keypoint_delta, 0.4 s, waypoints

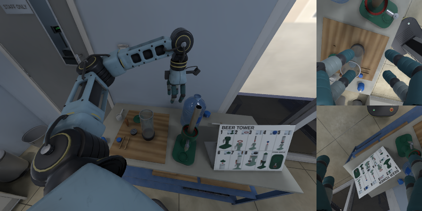R 349 93 23, 0 100 0, -75 0 66, 112, tips 19 -66 131, 19 66 131, -19 66 131, -19 -66 131. L 75 298 389, 1 100 1, 13 0 -99, 43, tips 19 30 131, 19 -29 131, -19 -30 131, -19 30 131. Base. Head 41 42. Camera 746, 0 68 74, 100 0 0

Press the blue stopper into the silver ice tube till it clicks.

R500500500499500499499500499 L374554506534500512457500484t500500500i500499500m500499500r500500500 B500500500 E499500
